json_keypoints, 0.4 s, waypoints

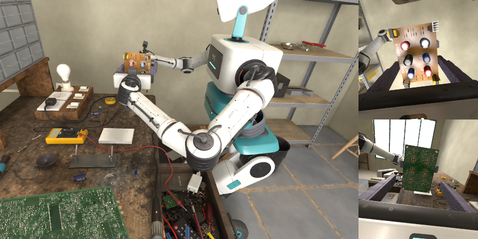R 460 -108 182, 3 100 0, 100 -3 0, 128. L 461 -32 215, -3 -100 0, 100 -3 0, 110. Base. Camera 384 824 486, -12 -85 -51, -99 9 9
{"right": {"points": [456.5, -227.8, 181.9, 385.9, -105.8, 181.6, 533.7, -109.9, 182.1]}, "left": {"points": [464.0, 88.3, 215.4, 525.4, -33.5, 215.2, 396.0, -29.8, 215.6]}, "base": [0.0, 0.0, 0.000]}

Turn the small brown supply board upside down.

{"right": {"points": [457.9, -158.2, 182.3, 387.0, -36.4, 182.8, 534.9, -40.2, 182.2]}, "left": {"points": [463.9, 88.4, 215.9, 520.5, -33.3, 216.0, 400.5, -29.9, 216.3]}, "base": [-0.1, 0.0, 0.000]}
